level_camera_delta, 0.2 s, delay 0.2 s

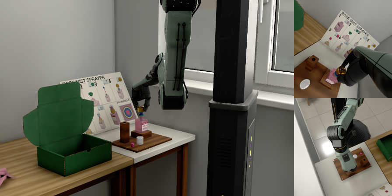R -25 510 2028, 0 100 1, -75 -1 66, 16, tips 20 32 148, 20 81 150, 8 54 75, -14 52 67. Camera 669, 0 22 97, 100 -1 0

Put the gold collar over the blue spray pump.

R500521500499484500485t501515496i503484496m500500500r500500500
